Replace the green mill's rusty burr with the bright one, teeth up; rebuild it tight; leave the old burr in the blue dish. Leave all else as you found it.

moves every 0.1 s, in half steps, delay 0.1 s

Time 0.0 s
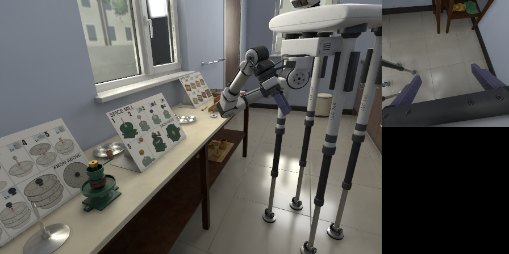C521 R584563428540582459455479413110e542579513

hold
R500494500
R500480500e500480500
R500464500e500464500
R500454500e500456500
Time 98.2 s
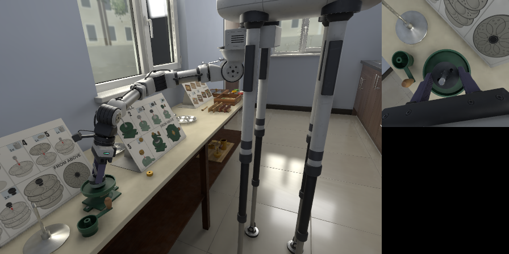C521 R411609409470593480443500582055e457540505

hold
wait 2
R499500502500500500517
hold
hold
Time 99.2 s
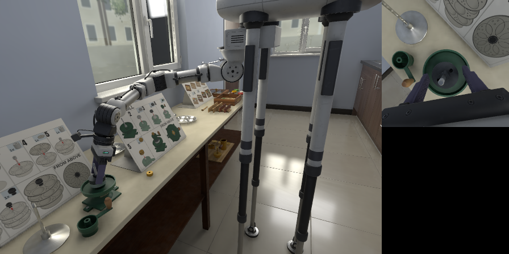C521 R411608409471593480443500582072e457540505

R500428496500504500500
R502416485500506500500e499454490
R506424466500506500500
R509446447500506500500
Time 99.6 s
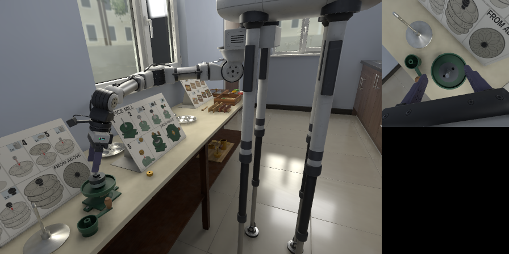C521 R411593407470593480446500584080e457534505

R512484430501508498500
R513518419501508498500
R513544417500508500500
R511556420499508502500
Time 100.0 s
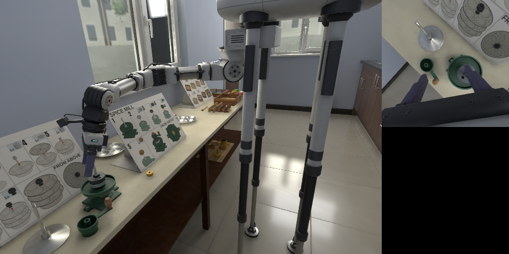C521 R413592392470594483450500587080e459532490

R512564426500508500500e536530409
R512566430500508500500e542528411
R508562440499506502500
R507550453499504502500
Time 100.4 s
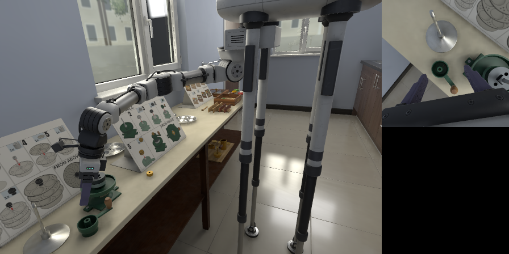C521 R416604377469594485456500590080e467538471

R504530477
hold
R497500501
hold
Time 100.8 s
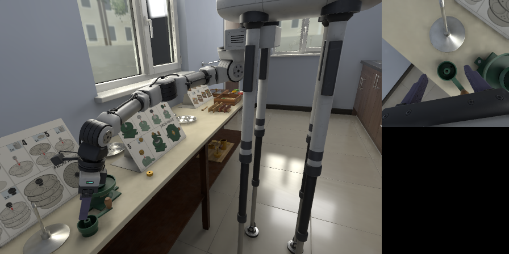C521 R416609372468594485457500590080e472542463

hold
R500524500500502500496
R497548501
R498560499
R498554499
